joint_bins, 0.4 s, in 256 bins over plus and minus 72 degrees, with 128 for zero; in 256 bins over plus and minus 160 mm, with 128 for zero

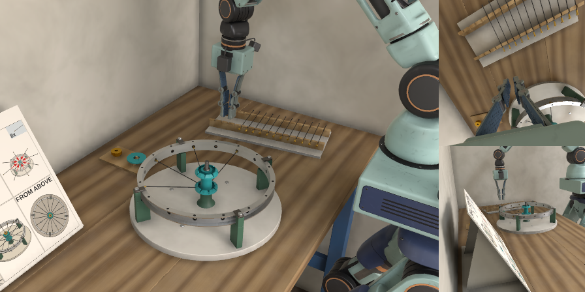R joints 4 38 -13 99 14 44 -113, 534 -115 126, 2 3 -100, -100 2 -2, 12. Torso joints 358. Base. Camera -59 972 752, 42 -75 -51, -86 -51 3

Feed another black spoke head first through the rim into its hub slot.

140 142 130 116 125 128 105 22 129 128 128 128
